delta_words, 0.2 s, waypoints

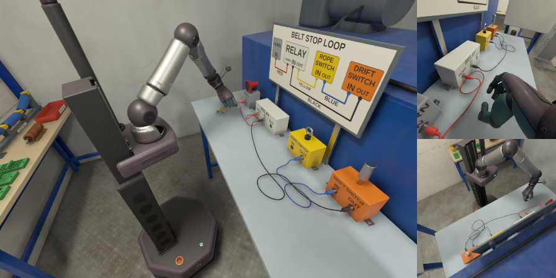R 96 563 1006, 44 89 12, 27 0 -96, 12, tips 17 28 107, 17 66 108, 6 43 74, -10 40 66, -21 39 59. Base. Camera 652, -7 62 78, 99 11 0

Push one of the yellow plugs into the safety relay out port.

R left 2 down 1 away 4 ccw 9 tipleft 1 open 1t500499499i500500500m500500500r500500500l500500499 B500500500
